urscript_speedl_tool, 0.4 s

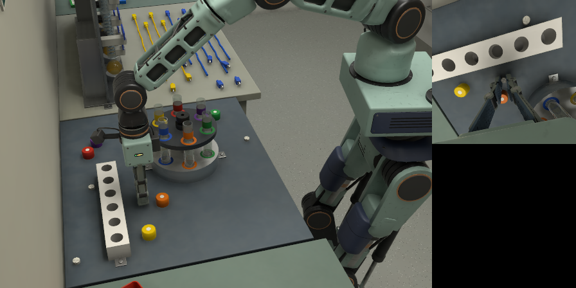R -178 829 923, 0 100 0, -25 0 97, 13. Camera 853, 0 59 80, 100 1 0

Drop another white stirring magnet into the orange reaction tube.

speedl(in_tool([-0.008, 0.003, -0.115, 0.00, 0.00, 0.00]), a=5)
rq_move(255)
